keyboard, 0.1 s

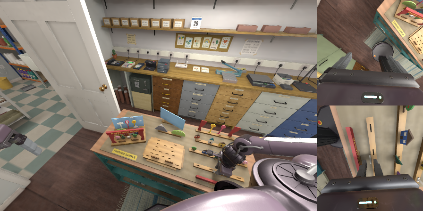R 347 699 219, 0 100 0, 34 0 94, 20. L -451 346 140, 0 100 0, 93 0 37, 110. Base. Head -22 42. Camera 777, 0 66 75, 100 0 0

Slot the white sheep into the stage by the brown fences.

R> f1
